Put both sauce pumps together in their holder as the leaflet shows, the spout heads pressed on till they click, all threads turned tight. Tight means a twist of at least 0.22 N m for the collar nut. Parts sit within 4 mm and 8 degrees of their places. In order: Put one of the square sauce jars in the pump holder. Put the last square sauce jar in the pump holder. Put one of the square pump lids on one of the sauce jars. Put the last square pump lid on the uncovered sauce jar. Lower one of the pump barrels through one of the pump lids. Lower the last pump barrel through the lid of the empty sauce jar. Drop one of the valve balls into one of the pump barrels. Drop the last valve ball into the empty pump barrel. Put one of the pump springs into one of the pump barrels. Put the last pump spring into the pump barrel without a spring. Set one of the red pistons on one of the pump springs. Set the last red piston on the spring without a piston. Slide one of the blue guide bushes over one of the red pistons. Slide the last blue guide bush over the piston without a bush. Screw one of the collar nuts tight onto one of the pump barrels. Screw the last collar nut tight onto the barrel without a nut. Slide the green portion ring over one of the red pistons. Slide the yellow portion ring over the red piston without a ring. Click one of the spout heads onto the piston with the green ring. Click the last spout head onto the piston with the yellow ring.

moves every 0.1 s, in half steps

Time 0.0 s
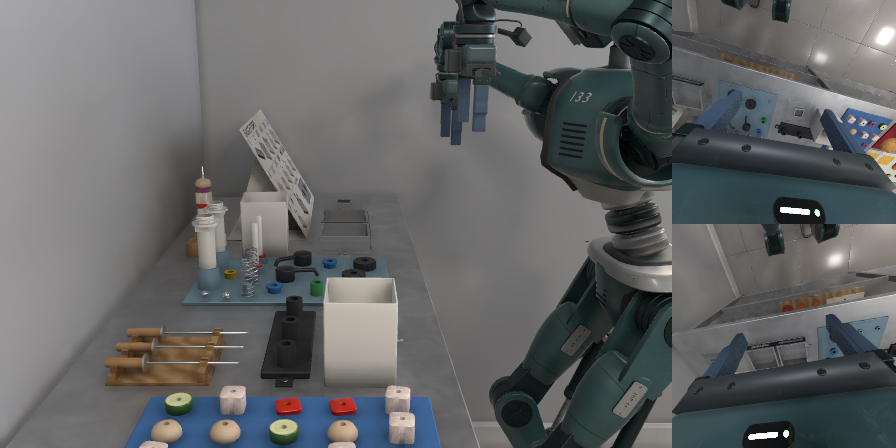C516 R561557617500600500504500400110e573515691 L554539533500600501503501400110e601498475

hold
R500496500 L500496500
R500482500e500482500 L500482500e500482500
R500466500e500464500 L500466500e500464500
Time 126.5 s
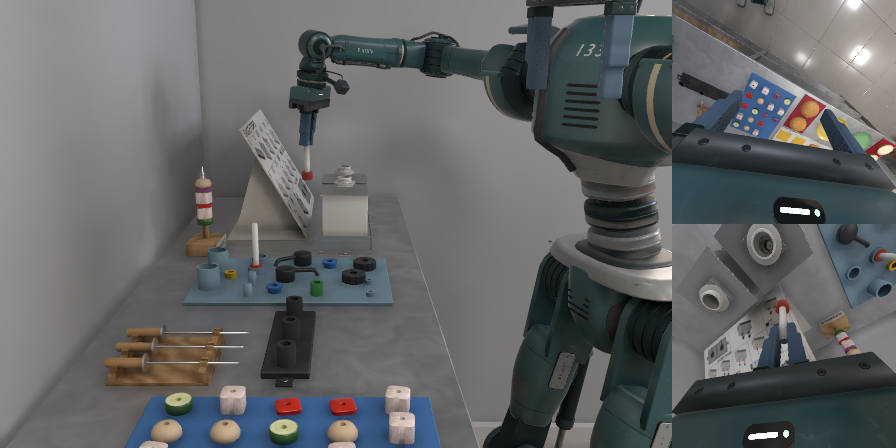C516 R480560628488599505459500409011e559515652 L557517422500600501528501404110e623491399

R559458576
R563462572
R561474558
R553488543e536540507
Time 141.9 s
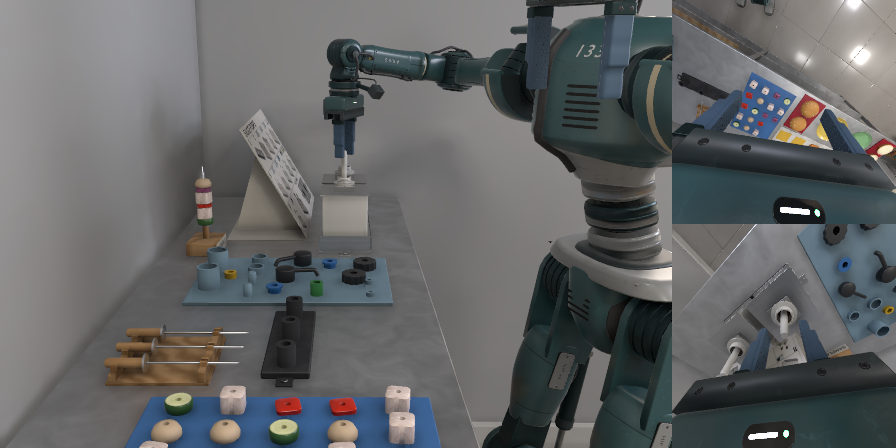C516 R502565619499600499458499409042e568522656 L557517422500600501528500404110e622491399

R512478478
R520504457
R524534437
R520556424
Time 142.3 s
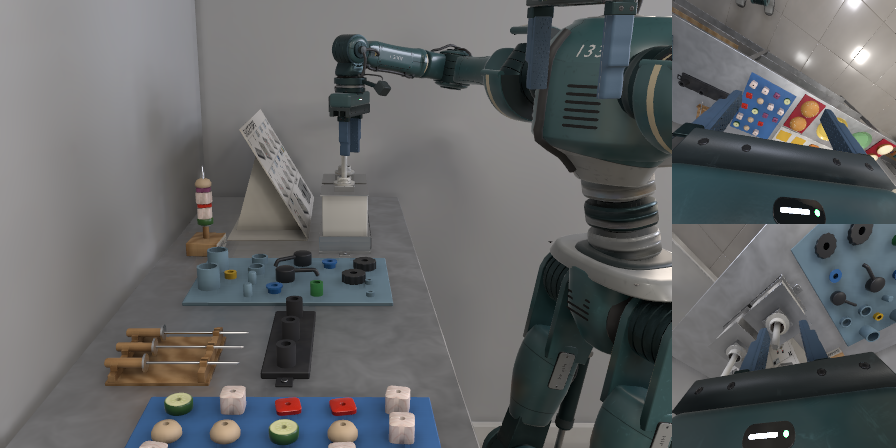C516 R506564611499600500458499409042e567521655 L557517422500600501528500404110e622491399

R511568420
R499574419500500500500
R491578422
R481580426500500500500
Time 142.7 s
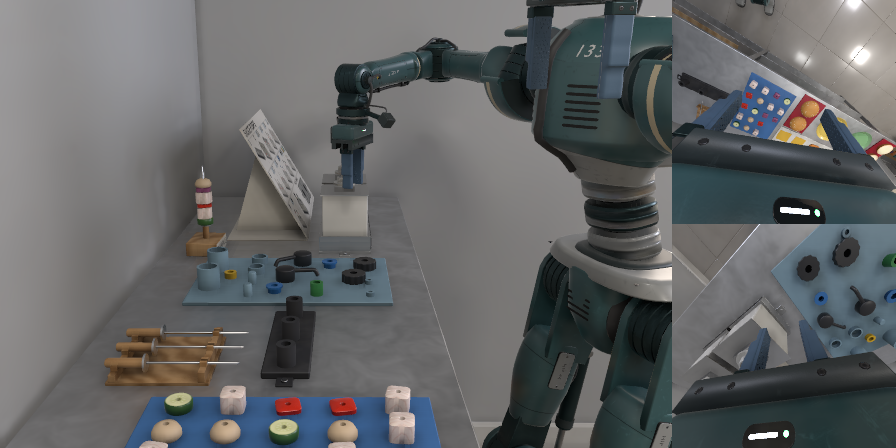C516 R506577596500600500458500409042e556516651 L557516422500600501528500404110e622491399

R470582432
R462584437
R458580446
R458574457
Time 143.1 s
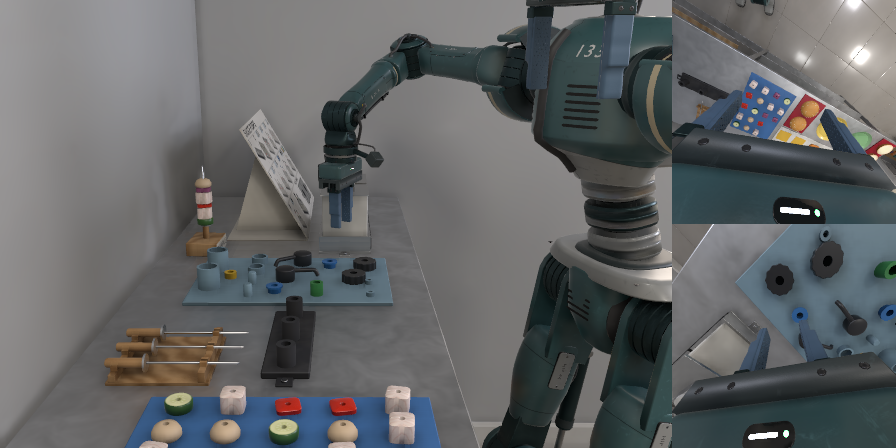C516 R499597581501600500458501409042e539514639 L557517422500600501528500404110e622491399

R466558472
R478542485
R489524494
R496510498
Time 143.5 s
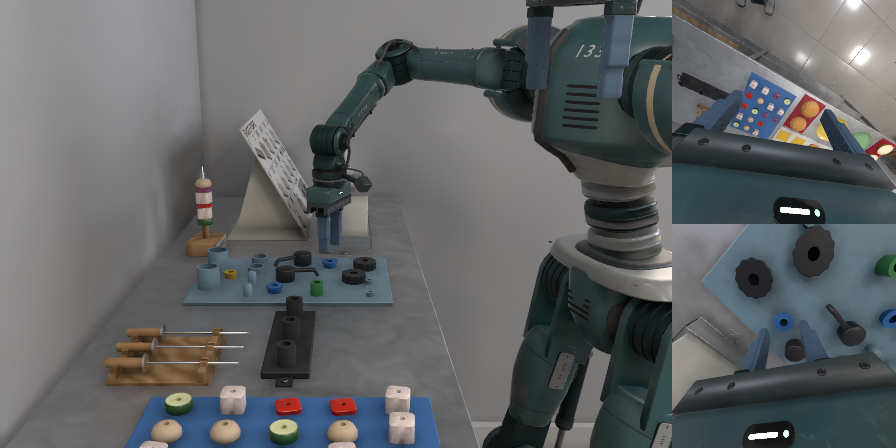C516 R495606576500600500458500409042e532517633 L557517422500600501528500404110e622491399

hold
hold
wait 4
R499502499
hold
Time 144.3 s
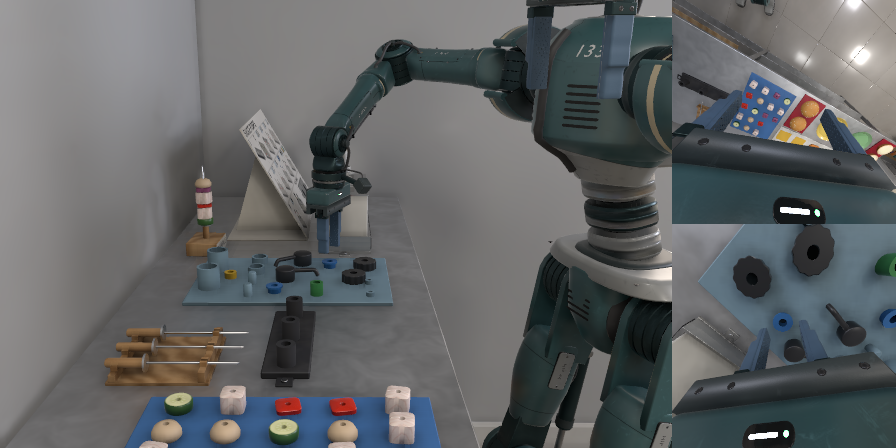C516 R494606576500600500458500409042e532517633 L557517422500600501528500404110e622491399

hold
hold
R501508501
R500520503
R500530503501500499500
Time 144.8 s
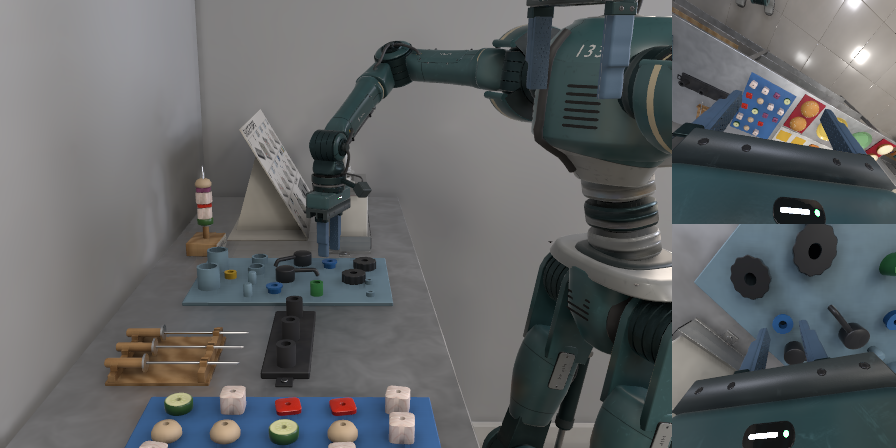C516 R494608576500600500458500409042e531517633 L557517422500600501528500404110e622491399

R500532503
R499526501
R500518500
R500510500
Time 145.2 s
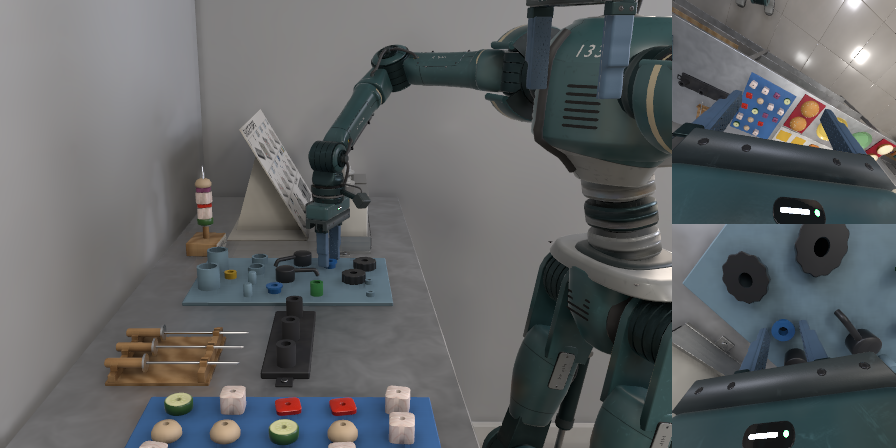C516 R494614577500600500458500409042e530520631 L557517422500600501528500404110e622491399

hold
R500500500
hold
R500498500500500500484
R500500500
hold
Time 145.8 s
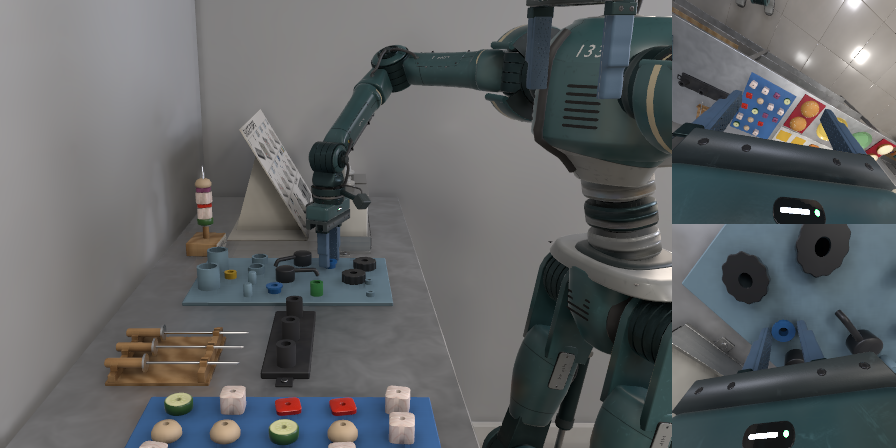C516 R494614577500600500458500409032e530520631 L557517422500600501528500404110e622491399

hold
R500498500
R500484500
R500466500500500500495
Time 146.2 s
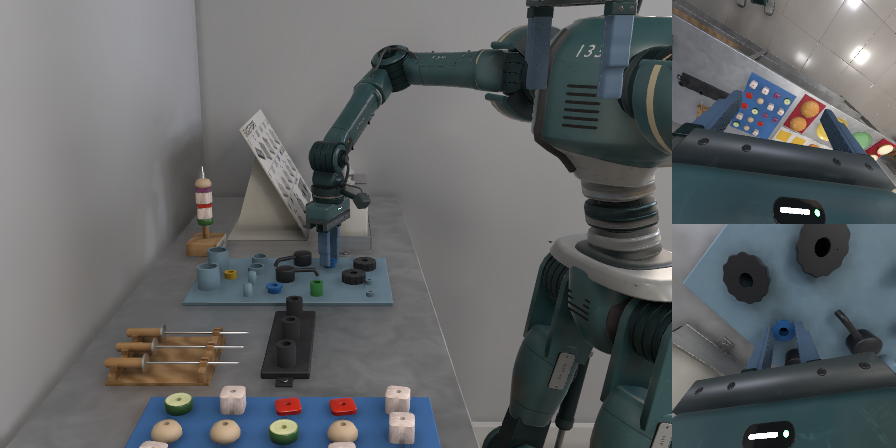C516 R494613577500600500458500409030e530519631 L557517422500600501528500404110e622491399

R497438506
R492418512
R486406526
R481406542500500500500
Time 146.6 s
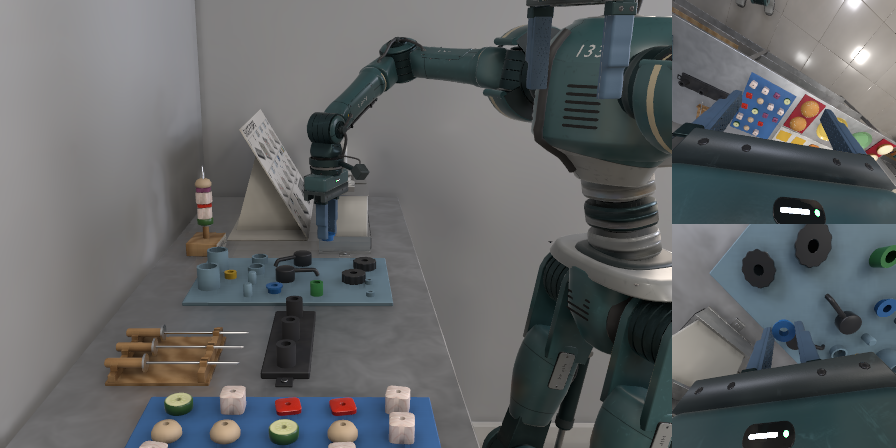C516 R493597580500600500458500409030e535515636 L557517421500600501528500404110e622491399

R478412558
R477420573 L500500500
R479428584
R483434588
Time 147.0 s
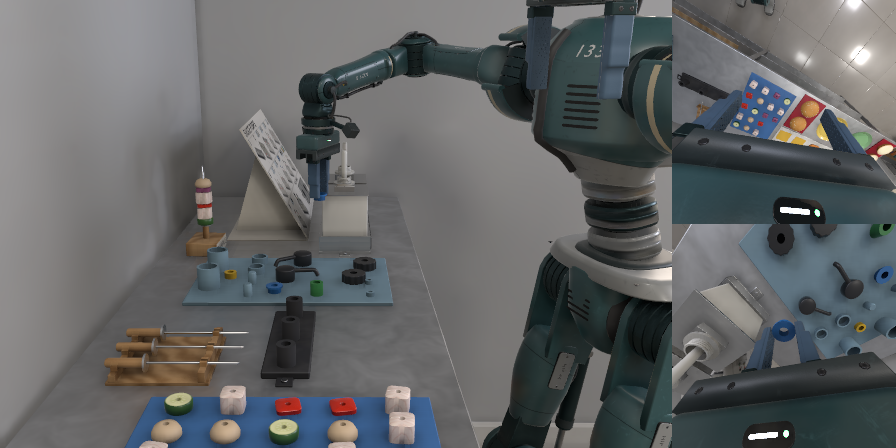C516 R488580594500600500459500409030e545513644 L557517421500600501528500404110e622491399

R490440593
R494444595
R500446598
R504448599
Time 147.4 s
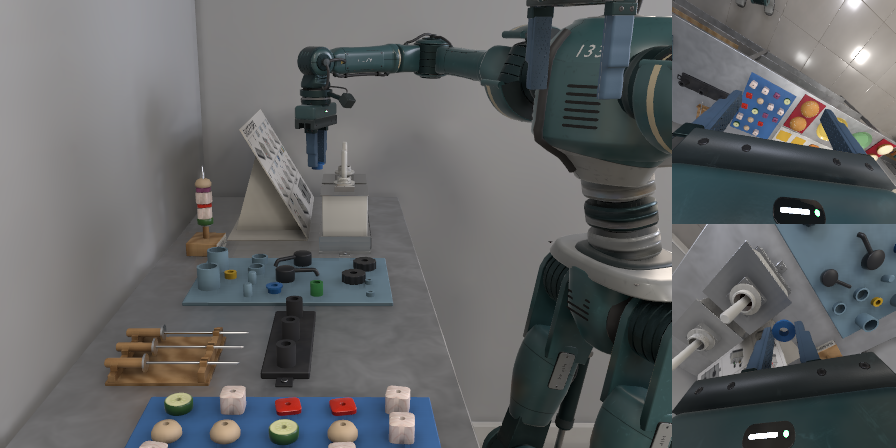C516 R487568614500600500459500409030e554515650 L557517421500600501528500404110e623491399

R513450600
R520452599
R526456596
R531462591
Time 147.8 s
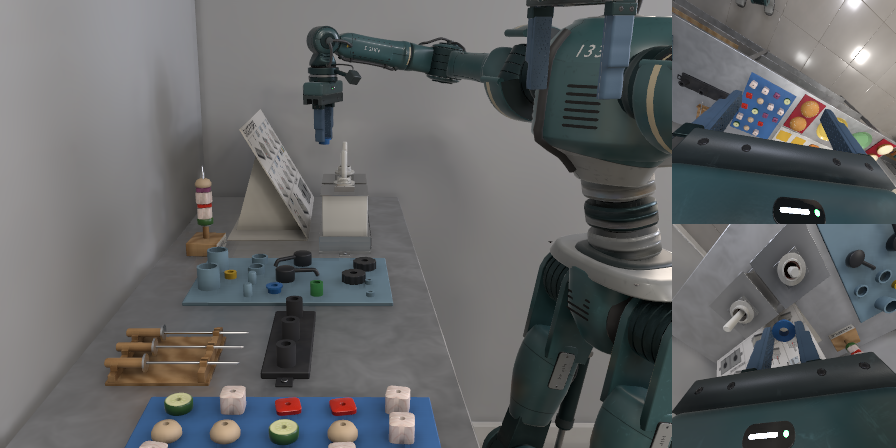C516 R491558634500600500459500409030e563518654 L557517421500600501528501404110e623491399

R531476575
R527492556
R517508533501500499500
R508516514
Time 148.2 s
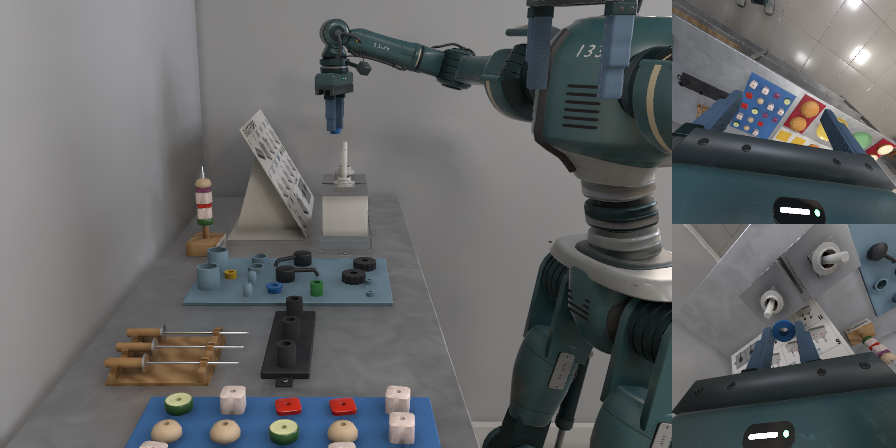C516 R496555646500600500459500409030e569521656 L557517422500600501528500404110e623491399

R503516506
hold
hold
hold
hold
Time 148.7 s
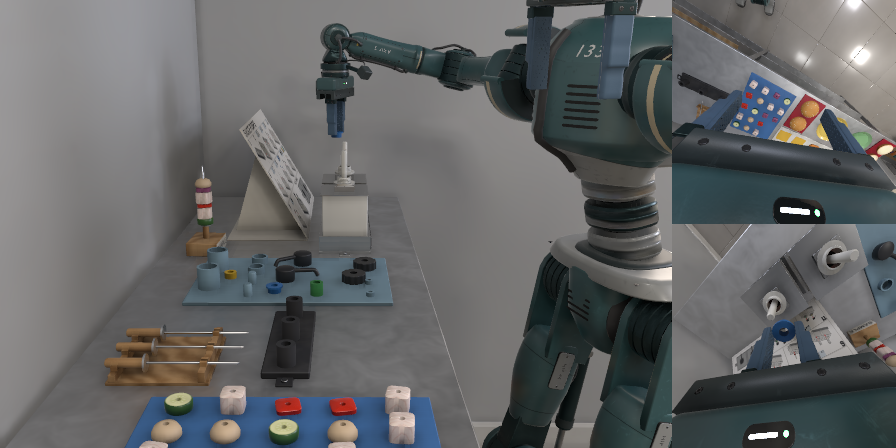C516 R497557647500600500459500409030e570522656 L557517421500600501528500404110e622491399

R513502505
R526504511
R528510513499500499500
R519516509
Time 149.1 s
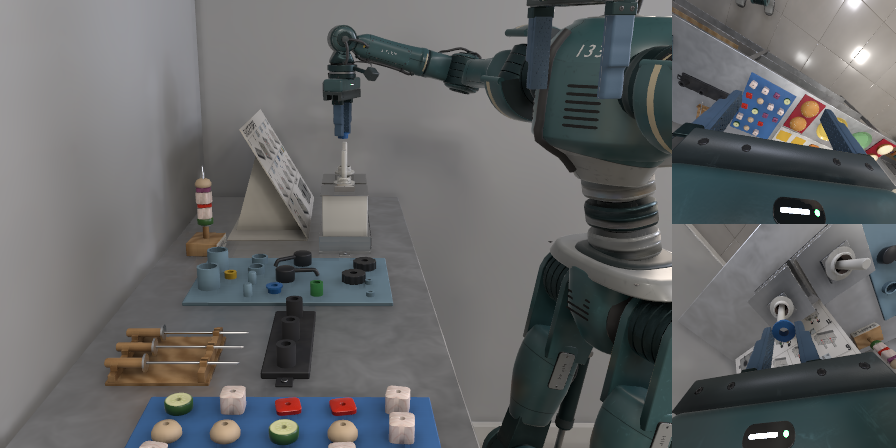C516 R501558649500600500459500409030e573524657 L558517422500600501528500404110e622491399

R508518503
R503520500
R500526500
R501536501
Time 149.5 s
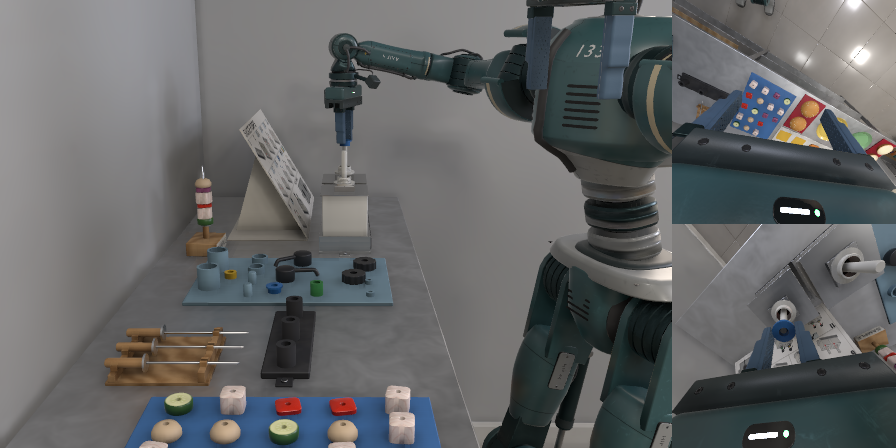C516 R502563649501600500459500409030e575525657 L557517421500600501528500404110e622491399

R500546500
R500552500
R500544500
R500532500
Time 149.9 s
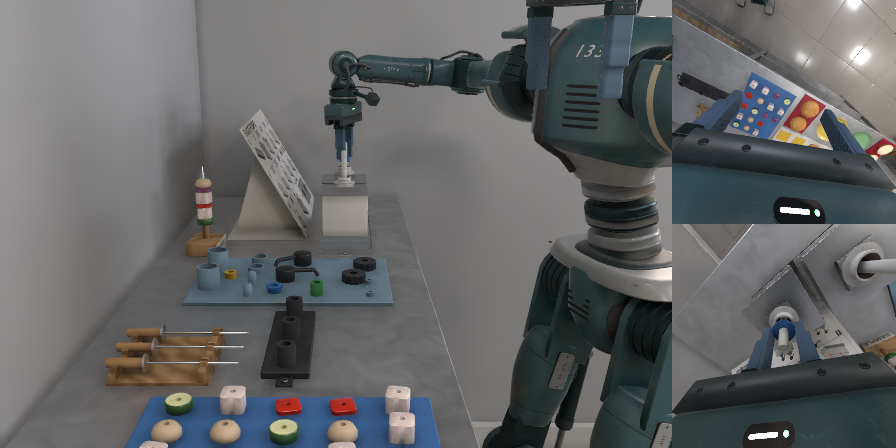C516 R502573649501600500459500409030e577525658 L557517421500600501528500404110e622491399

R500516500
hold
hold
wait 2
R500500500501500504500
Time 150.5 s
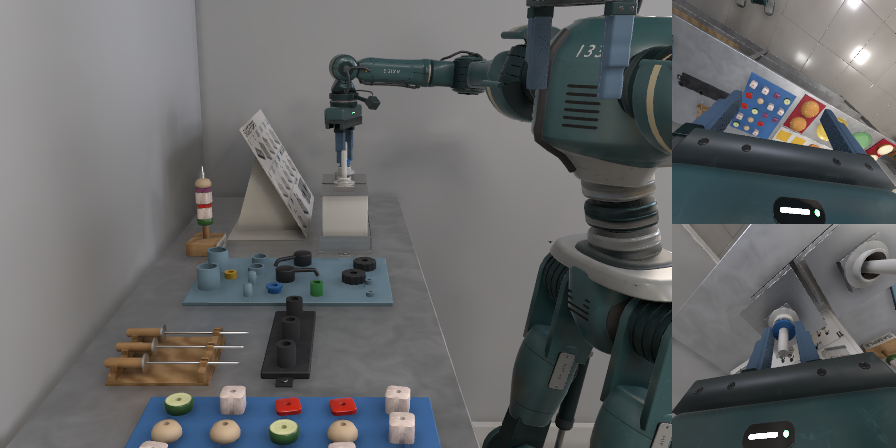C516 R502574649501600500459500409030e577525658 L557517421500600501528500404110e622491399

R500500500504500507500
R499502501507500510500
R499504501508500512500e514514501
R497504500504500510500
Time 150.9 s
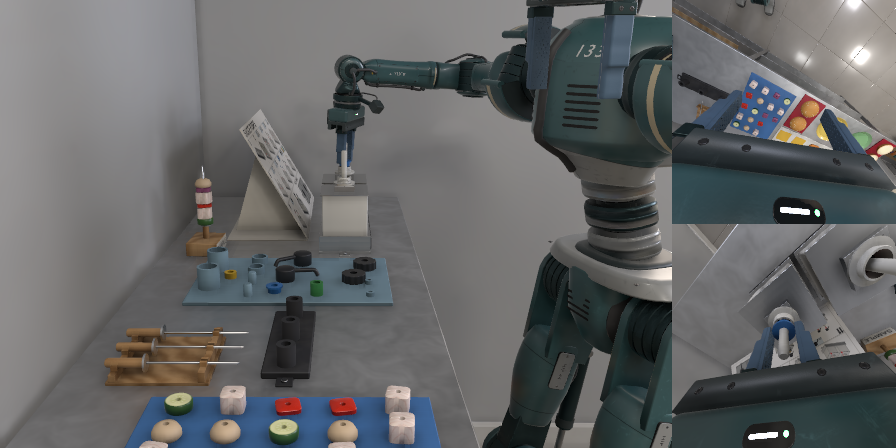C516 R501575650493600504459501409030e580527658 L557517421500600501528500404110e622491399

R497504500501500507500
R500504500
R503504500
R504502499
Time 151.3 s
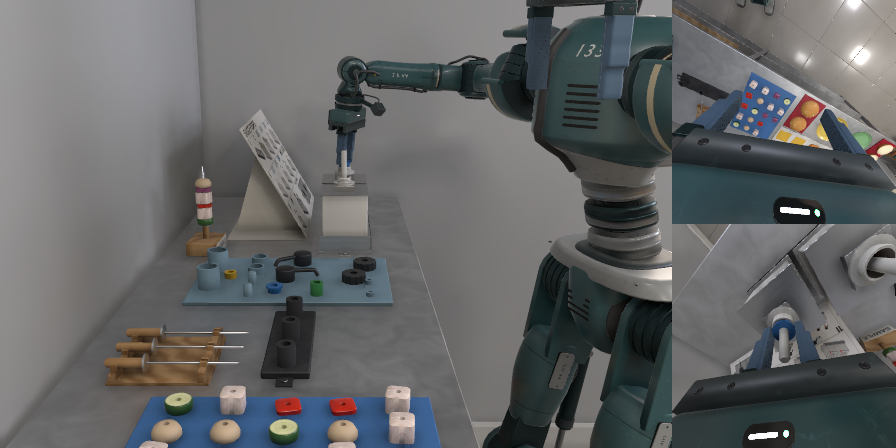C516 R501575650491599505459500409030e581528658 L557517421500600501528500404110e623491399

R504502499
R501502499499500496500
R500504500496500490500
R497506500495500486500
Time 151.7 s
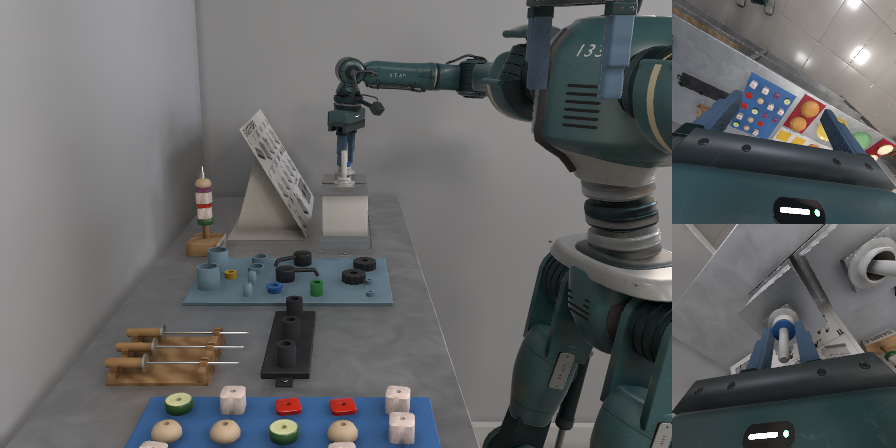C516 R502576649494600503459501409030e580527658 L557517421500600501528500404110e623491399

R497508503493500487500
R497504503496500493500
hold
R500500500
hold
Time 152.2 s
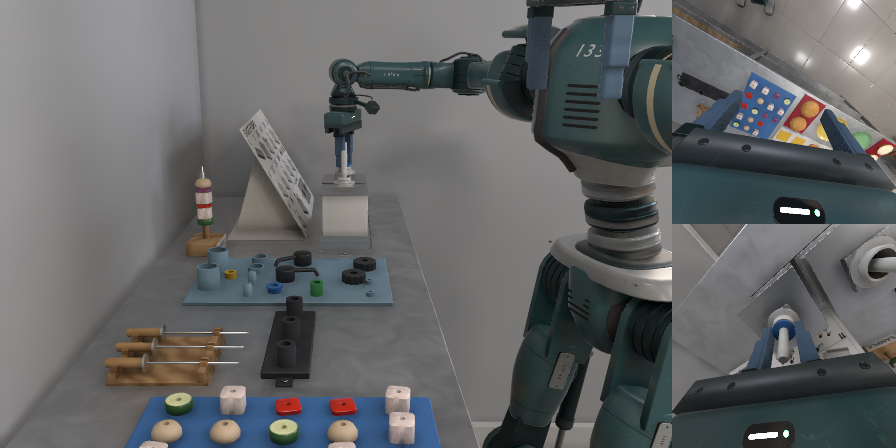C516 R501577650500600500459501409030e577525658 L557517421500600501528500404110e623491399

R500500500500500500515
hold
hold
hold
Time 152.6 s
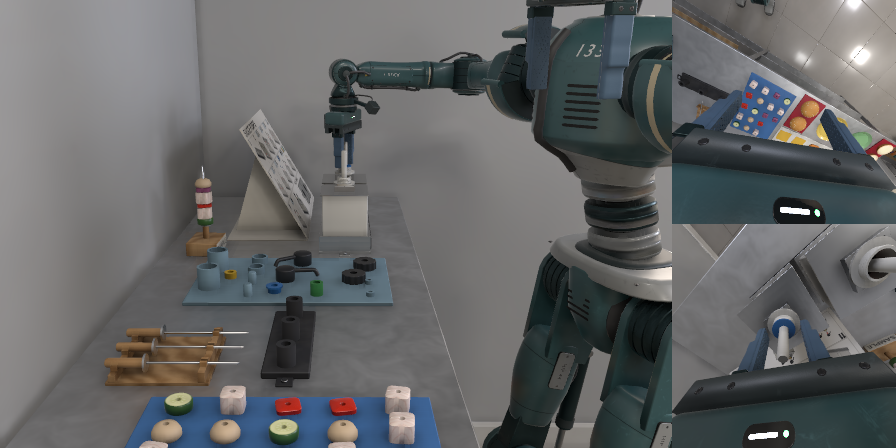C516 R501577650500600500459501409045e577525658 L557517421500600501528500404110e623491399

R500498500
R500484500
R500466500
R499448499
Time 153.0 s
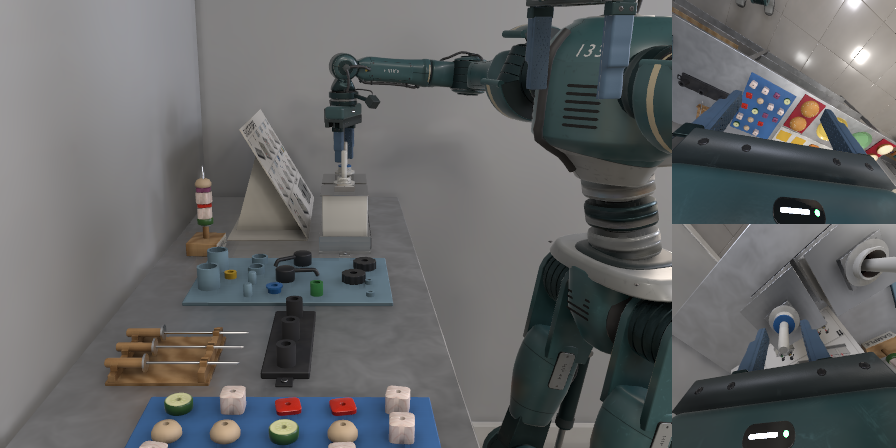C516 R501572650500600500459501409045e577525658 L557517422500600501528500404110e623491399

R499438499
R499436496
R496444487
R487464465
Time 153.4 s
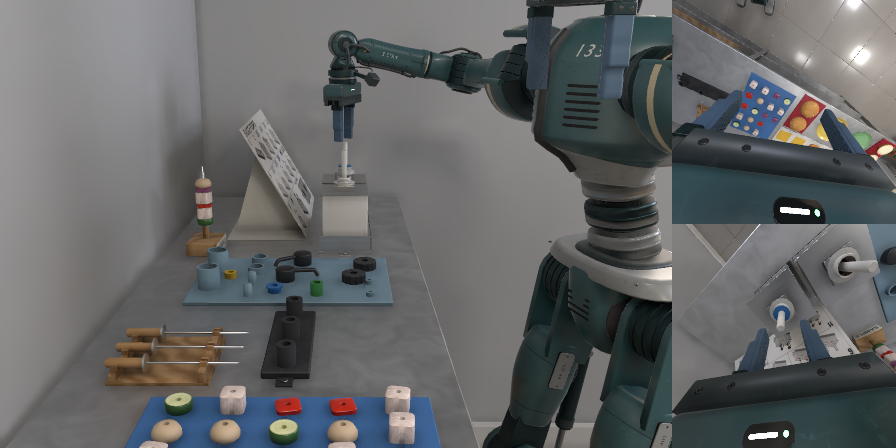C516 R501560648500600500459500409045e575524657 L557517422500600501528500404110e623491399

R480486443
R471508421
R466524407
R463532401
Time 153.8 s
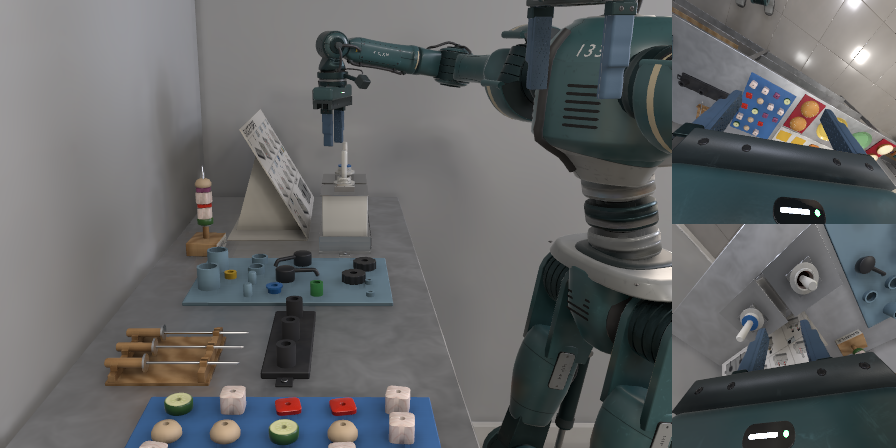C516 R496561634501600501459501409045e567520656 L557517421500600501528500404110e623491399

R463538401
R463540404
R462542405
R462542405e434474460
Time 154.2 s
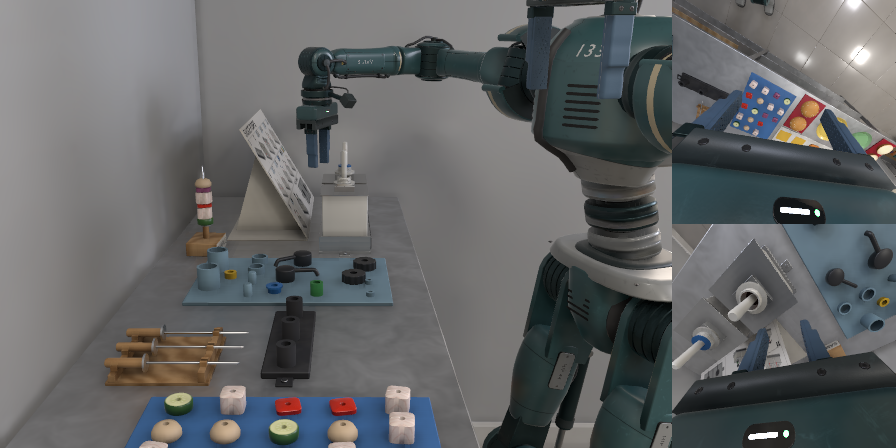C516 R487571611501600501459501409045e554516650 L557517422500600501528500404110e623491399

R460542406e433478456
R460540406e433484450
R464544405
R464544405500500503500
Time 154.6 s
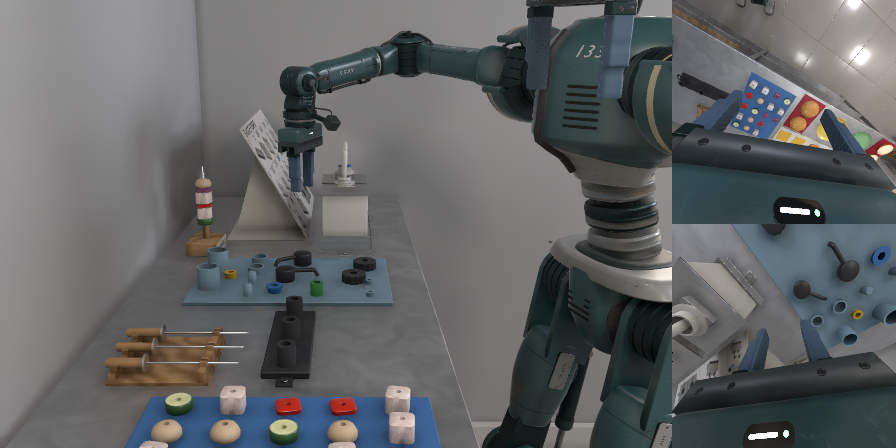C516 R479580591501600501459501409045e539513640 L557517421500600501528500404110e622491399

R464544405
R467544405
R472546404
R476548403
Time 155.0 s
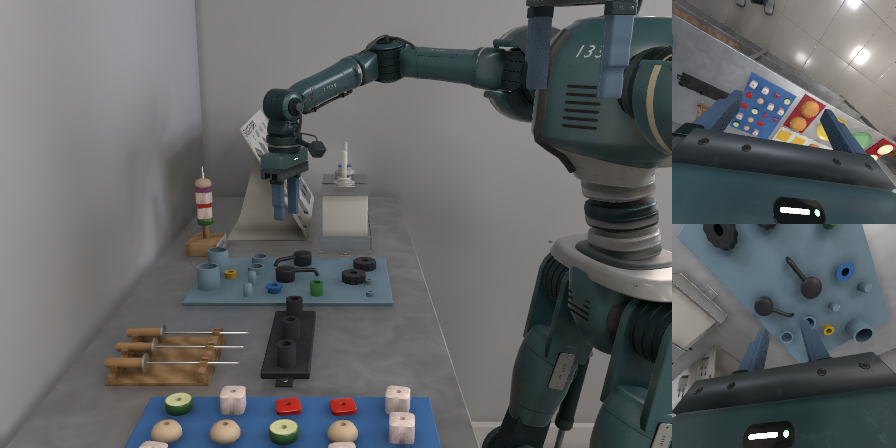C516 R473589571501600501459501409045e526515625 L557517422500600501528500404110e622491399

R479548403
R482548403e460520418
R486548405e464520416
R492548415
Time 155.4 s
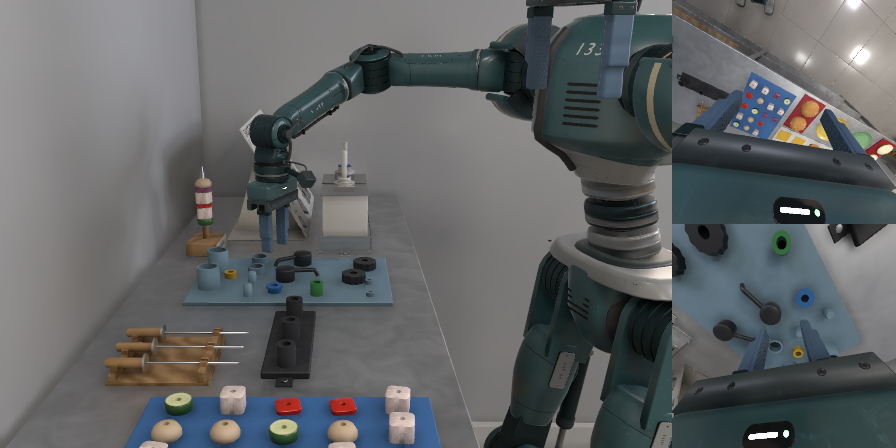C516 R469600551501600500459501409045e516519607 L557517421501600501528500404110e623491399

R499546431
R501534453
R501526475
R499514490
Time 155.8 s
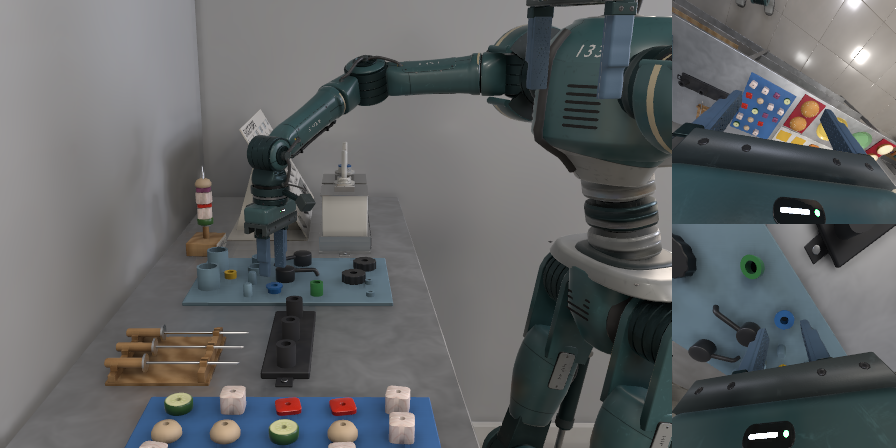C516 R470607542501600500458500409045e514524597 L557517421500600501528500404110e622491399

hold
hold
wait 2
R501508501500500500497
R503518500
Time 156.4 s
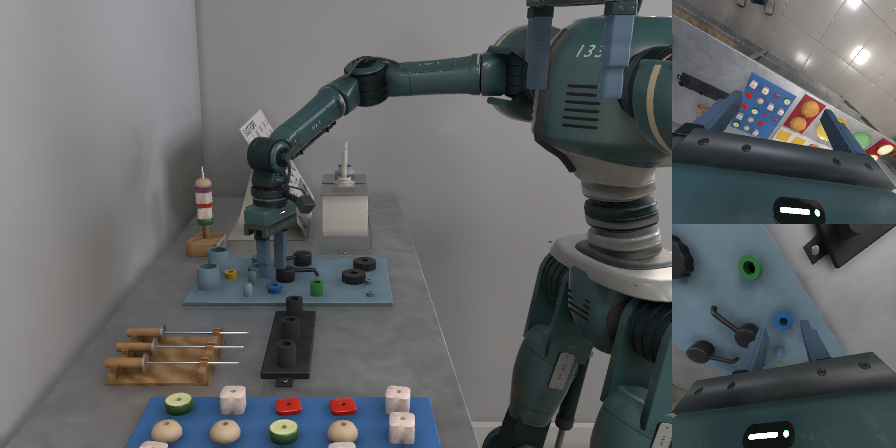C516 R469607542500600500459500409045e514524597 L557517421500600501528500404110e622491399

R503528500
R500532500
R500528500
R500518500
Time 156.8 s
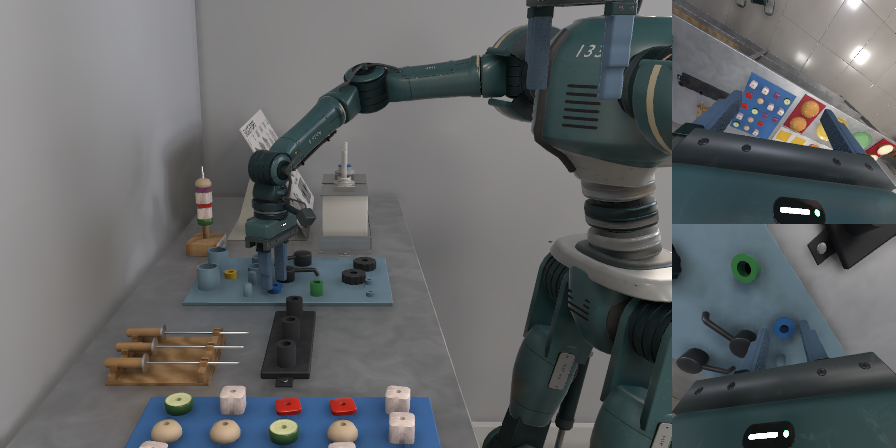C516 R470613542500600500458500409042e514528596 L557517421500600501528500404110e623491399

R500508500
hold
hold
R500500500499500501484
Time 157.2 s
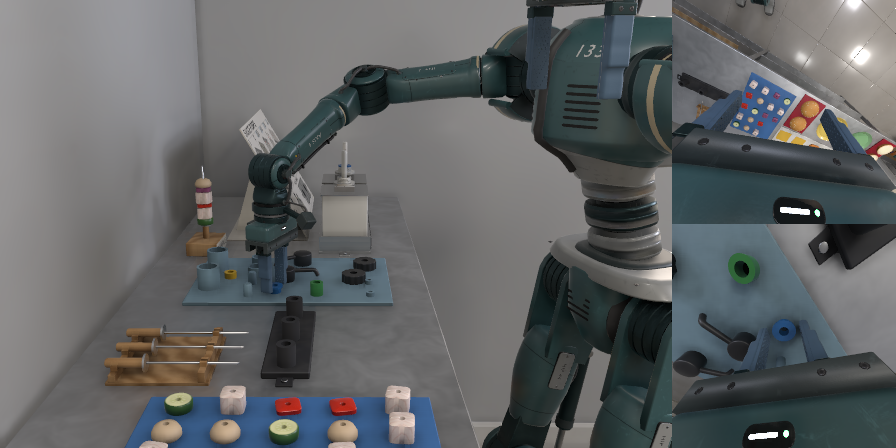C516 R470614542500600500458500409042e514528595 L557517421500600501528500404110e623491399

hold
hold
hold
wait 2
R500498500500500500496
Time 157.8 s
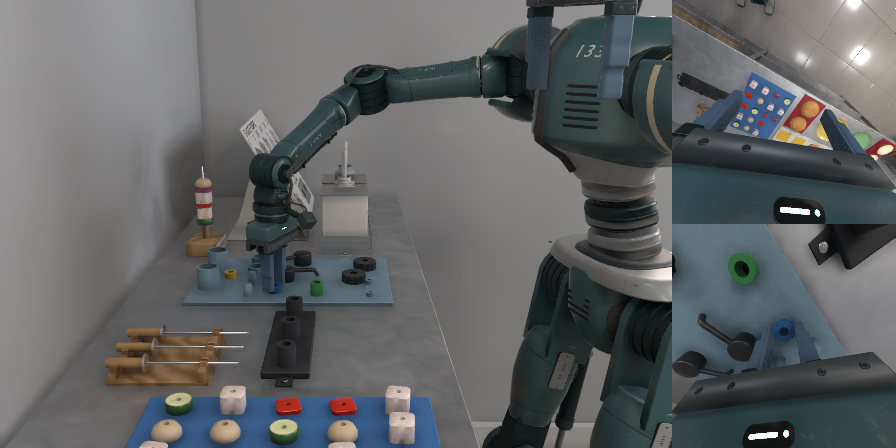C516 R470614542500600499458499409030e514528596 L557517421500600501528500404110e623491399

R500484500
R503466503
R509448522
R518436543
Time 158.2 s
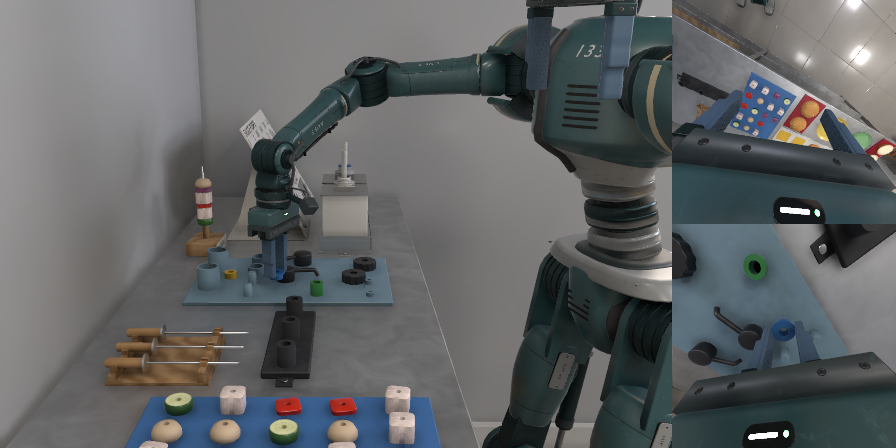C516 R471606545499600500459499409029e514525599 L557517421500600501528501404110e623491399

R524430565
R529430576
R530432583
R533432586e544462584
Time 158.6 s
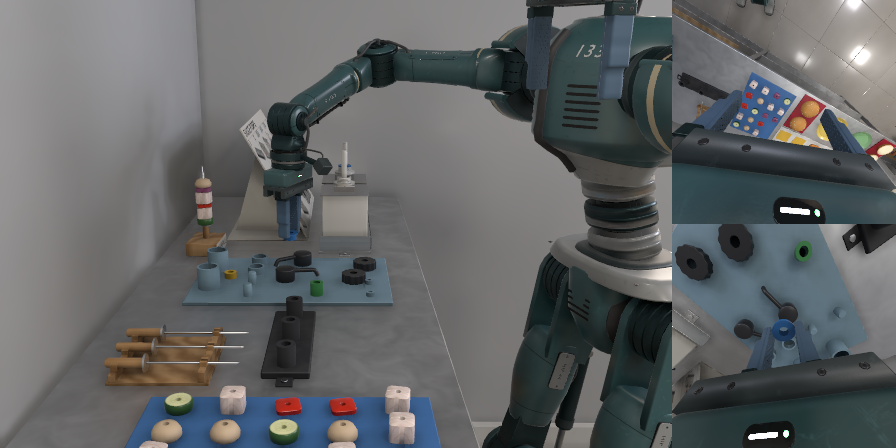C516 R477592561499600500459499409029e521516617 L557517421500600501528501404110e622491399

R533434586
R533434586
R533436586
R533436586
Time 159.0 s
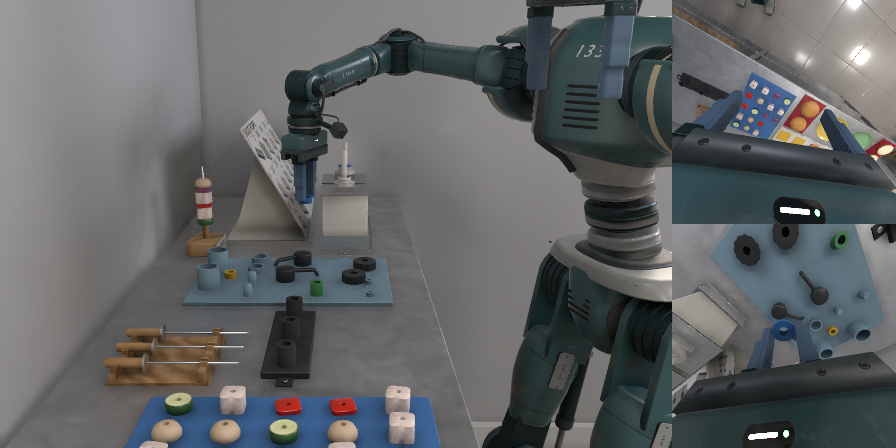C516 R484578578499600500459499409029e532511633 L557517421500600501528501404110e623491399

R533436589
R533436589
R533438589500500497500
R532440588
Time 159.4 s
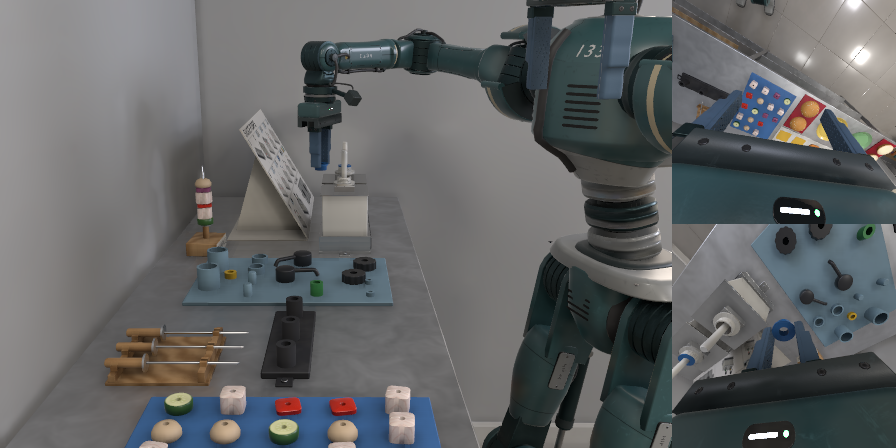C516 R490565597499600500459499409029e547512646 L557517421500600501528501404110e623491399

R532442588
R530448583
R527464571
R520482555
